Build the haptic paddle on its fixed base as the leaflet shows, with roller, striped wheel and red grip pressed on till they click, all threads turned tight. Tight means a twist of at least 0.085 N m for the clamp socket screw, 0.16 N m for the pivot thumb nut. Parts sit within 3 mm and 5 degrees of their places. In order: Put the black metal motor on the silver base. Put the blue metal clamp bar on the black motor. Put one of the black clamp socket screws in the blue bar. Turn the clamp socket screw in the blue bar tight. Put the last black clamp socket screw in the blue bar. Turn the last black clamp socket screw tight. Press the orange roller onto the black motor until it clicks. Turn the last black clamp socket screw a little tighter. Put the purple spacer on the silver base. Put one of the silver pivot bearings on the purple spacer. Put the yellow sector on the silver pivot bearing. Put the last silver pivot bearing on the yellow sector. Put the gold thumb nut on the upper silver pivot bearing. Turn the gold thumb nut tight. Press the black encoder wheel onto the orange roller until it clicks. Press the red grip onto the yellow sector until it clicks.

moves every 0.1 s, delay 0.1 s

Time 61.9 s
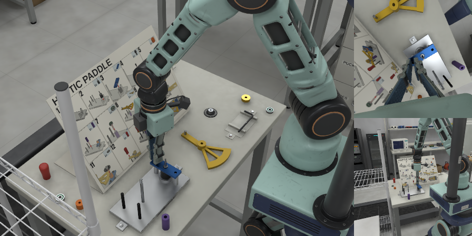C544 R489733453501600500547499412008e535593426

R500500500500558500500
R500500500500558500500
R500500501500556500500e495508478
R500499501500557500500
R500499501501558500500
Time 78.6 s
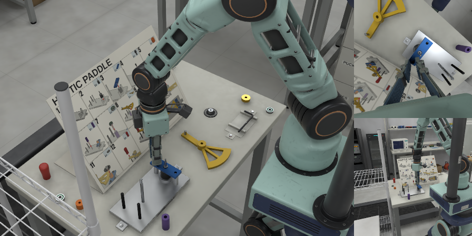C544 R489733453501600501534500406016e534594424

R500500500500443499500e502498515
R500500500500443499500
R500500500500442500500
R500500500499443500500e503499514
R501501500500443500500
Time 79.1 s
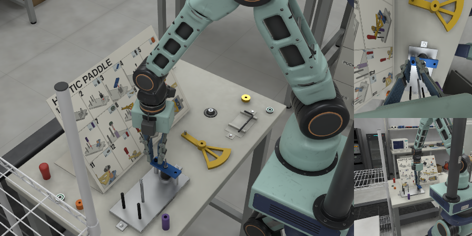C544 R488733453501600501599500485016e536592434

R500501500500446500483
R500500500500467500500
R499499500500489500500
R500500500
hold
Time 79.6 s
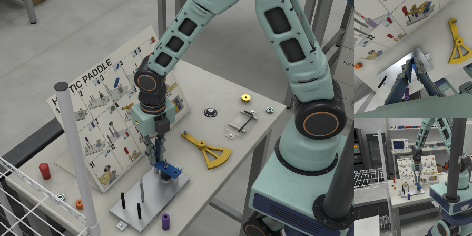C544 R489734453501600500583499556009e537592439

hold
R500500500500504500500
R500500500500524500500
R500500500500545500500
R500500500500554500500
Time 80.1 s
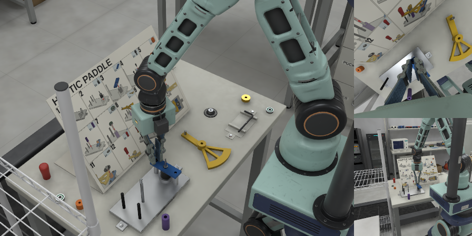C544 R489734453501600500591499542008e537592438

R500500500500554500500e497501483
R500500500500555500500
R500500500500555500500
R500500500500556500500
R500500500500556500500e496503482
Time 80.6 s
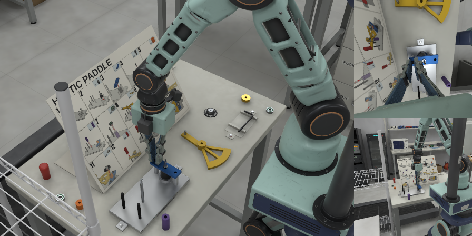C544 R489734453501600500583499444008e535593430

R500499500500556500500
R500499500501556500500
R500499500501556500500
R500499501500556500500e495506480
R500499501500556500500
